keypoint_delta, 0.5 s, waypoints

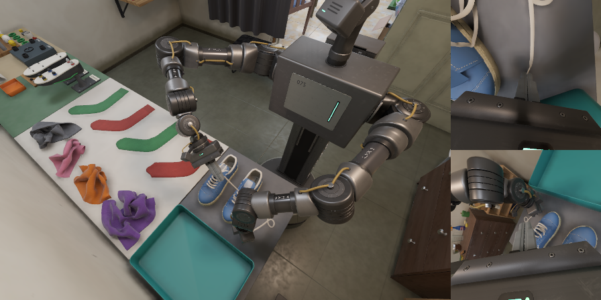R -46 657 333, 48 65 -58, -85 51 -14, 0. L 35 906 205, 0 100 0, 25 0 -97, 0. Base. Camera 920, -4 83 56, 100 4 0

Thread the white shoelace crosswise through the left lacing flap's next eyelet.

R500500500503498501496502500 L500500500503500486496500514 B500500500
